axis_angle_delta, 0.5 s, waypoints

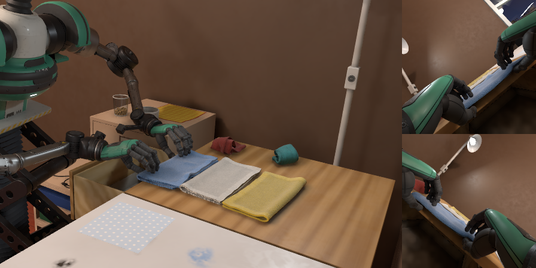R 491 -27 190, 74 7 -67, 67 7 74, 17, tips 16 34 122, 21 64 124, 4 68 124, -13 64 122, -28 67 109. L 525 113 186, 64 -38 -67, -58 34 -74, 23, tips 15 -29 123, 21 -66 125, 4 -69 125, -12 -66 121, -28 -68 109. Base. Camera 873 -1017 670, -23 92 -33, 96 26 7

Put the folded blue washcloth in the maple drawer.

right position: 0.0 0.0 0.1; gripper: 1.6; thumb: 0.0 -0.3 0.2; index: 0.0 0.1 0.1; middle: 0.0 -0.2 0.1; ring: 0.0 -0.1 0.0; little: 0.0 -0.2 0.0
left position: 0.1 -0.1 0.1; gripper: 0.0; thumb: 0.1 -1.9 -0.5; index: -0.1 1.2 -0.3; middle: 0.0 0.9 -0.2; ring: 0.0 0.6 0.0; little: 0.0 0.7 0.0
base: 0.0 0.0 0.0
